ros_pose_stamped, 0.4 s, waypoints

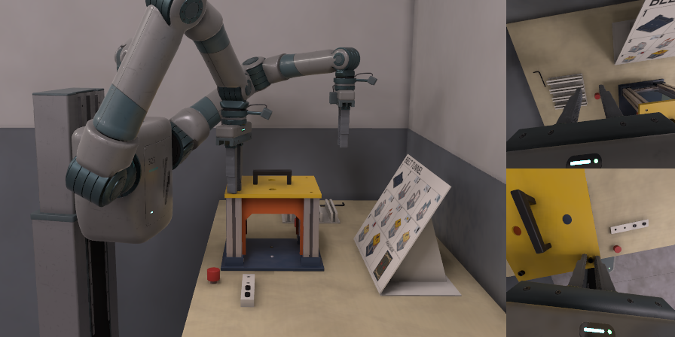R 323 31 216, -1 0 -100, -14 -99 1, 20. L 565 450 277, 0 0 -100, 21 -98 0, 42. Base. Camera 719 -1487 580, -22 96 -20, 97 22 0
right_pose: {position: {x: 0.3226, y: 0.0306, z: 0.2164}, orientation: {x: 0.998, y: -0.070, z: -0.003, w: 0.002}}
right_gripper: {position: 0.0201}
left_pose: {position: {x: 0.5652, y: 0.4497, z: 0.2774}, orientation: {x: 0.994, y: 0.106, z: -0.001, w: 0.001}}
left_gripper: {position: 0.0418}
base: {forward: 0.0000, left: 0.0000, turn_left: 0.000}

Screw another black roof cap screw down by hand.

right_pose: {position: {x: 0.3223, y: 0.0305, z: 0.2161}, orientation: {x: 0.891, y: 0.453, z: -0.002, w: -0.001}}
left_pose: {position: {x: 0.5644, y: 0.4502, z: 0.2776}, orientation: {x: 0.994, y: 0.106, z: -0.001, w: 0.000}}
base: {forward: 0.0001, left: -0.0001, turn_left: 0.000}
